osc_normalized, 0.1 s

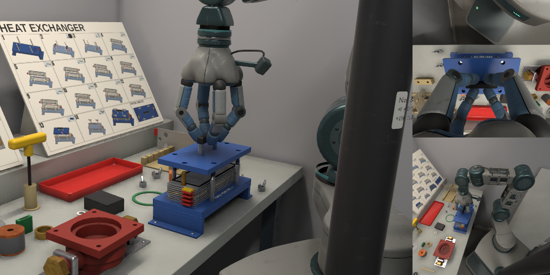R 386 90 151, 0 0 -100, 20 98 0, 20, tips 0 -19 156, 19 0 156, 0 20 156, -20 0 156. Base. Camera -356 491 369, 85 -45 -26, -46 -89 5

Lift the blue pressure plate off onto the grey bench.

[0.001, 0.000, 0.011, 0.000, 0.000, 0.000, 0.95, 0.000, 0.000, 0.000, 0.000, 0.000, 0.000, 0.000, 0.000, 0.000, 0.000, 0.000, 0.000, 0.000, 0.000, 0.000]
